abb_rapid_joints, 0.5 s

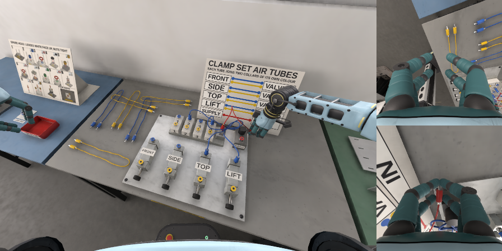R joints 88 55 -111 85 -86 64 54, 519 -317 54, 4 8 -100, -90 44 0, 0, tips 19 -6 131, 19 7 131, -19 13 131, -19 -13 131. L joints 98 76 -91 67 -85 102 -43, 442 547 234, -8 -12 -99, 83 -56 0, 25, tips 19 20 131, 19 -20 131, -19 -20 131, -19 20 131. Torso joints 756. Base. Head -1 52. Camera 130 0 609, 62 -1 -79, -1 -100 0
T_ROB_R: MoveAbsJ [88.5,55.4,-111.0,84.6,-85.7,63.5,54.0], vmax, fine, tool0;
T_ROB_R: g_MoveTo 0.0;
T_ROB_R: Set_thumb [18.6,-5.6,130.9];
T_ROB_R: Set_index [18.6,7.3,130.7];
T_ROB_R: Set_middle [-18.6,12.7,131.3];
T_ROB_R: Set_ring [-18.6,-13.5,131.4];
T_ROB_L: MoveAbsJ [97.8,76.1,-90.6,66.8,-84.9,102.5,-42.8], vmax, fine, tool0;
T_ROB_L: g_MoveTo 24.6;
T_ROB_L: Set_thumb [18.6,20.5,131.0];
T_ROB_L: Set_index [18.6,-20.4,130.8];
T_ROB_L: Set_middle [-18.6,-20.4,130.8];
T_ROB_L: Set_ring [-18.6,20.4,130.8];
Set_torso [756.2];
Set_base [0.0,0.0,0.0];
Set_head [-0.9,51.8];

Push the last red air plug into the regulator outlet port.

T_ROB_R: MoveAbsJ [97.7,66.4,-112.6,99.8,-88.8,71.9,69.3], vmax, fine, tool0;
T_ROB_R: Set_thumb [18.6,-2.7,129.4];
T_ROB_R: Set_index [18.6,3.3,128.9];
T_ROB_R: Set_middle [-18.6,6.5,129.3];
T_ROB_R: Set_ring [-18.6,-7.3,129.4];
T_ROB_L: MoveAbsJ [98.3,76.1,-91.4,66.8,-84.7,102.3,-42.8], vmax, fine, tool0;
T_ROB_L: Set_thumb [18.6,20.5,131.4];
T_ROB_L: Set_index [18.6,-20.5,131.6];
T_ROB_L: Set_middle [-18.6,-20.5,131.6];
T_ROB_L: Set_ring [-18.6,20.5,131.6];
Set_base [-0.2,-0.1,0.0];
